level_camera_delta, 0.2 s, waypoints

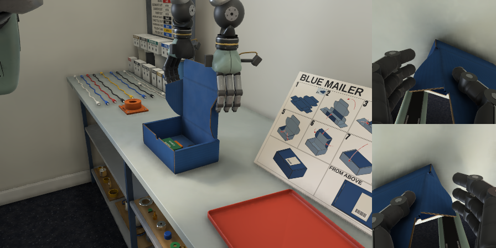R 104 270 806, -2 100 -1, 17 -1 -99, 52, tips 0 -36 145, 23 34 147, 0 34 147, -23 34 147. L -15 269 1020, -3 100 -1, 75 1 -67, 52, tips 0 36 145, 23 -34 146, 0 -34 147, -23 -34 147. Base. Camera 1265, 0 39 92, 100 0 0

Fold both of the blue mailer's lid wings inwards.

R493505501500517508490t500509499i500496499m500496499r500496499 L497504494493483504493t500496499i500502500m500502500r500503500 B501500500
